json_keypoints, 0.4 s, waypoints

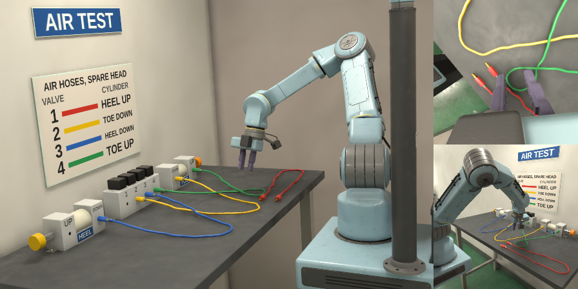R 456 -168 921, 12 30 -95, 94 -33 1, 27. Base. Camera -247 1396 1346, 45 -87 -20, -89 -45 -7
{"arm": {"points": [441.8, -204.1, 1035.0, 433.4, -160.1, 921.2, 478.2, -175.8, 921.7]}, "base": [0.0, 0.0, 0.000]}

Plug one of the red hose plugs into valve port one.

{"arm": {"points": [364.1, -248.6, 1006.9, 336.0, -214.5, 892.9, 383.1, -209.0, 892.8]}, "base": [0.1, -0.2, 0.000]}
